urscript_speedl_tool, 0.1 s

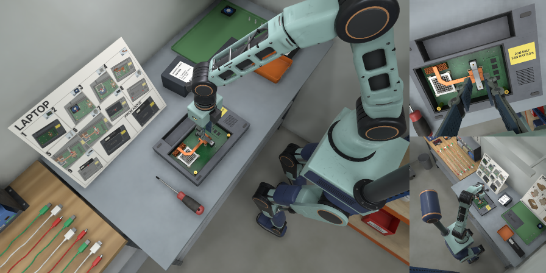R 5 810 425, 1 100 0, 65 -1 76, 28. Base. Camera 884, 0 89 45, 100 0 0

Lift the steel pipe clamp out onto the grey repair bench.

speedl(in_tool([-0.001, -0.010, 0.028, 0.00, 0.00, 0.00]), a=5)
rq_move(204)
set_base([0.000, 0.000, 0.00])
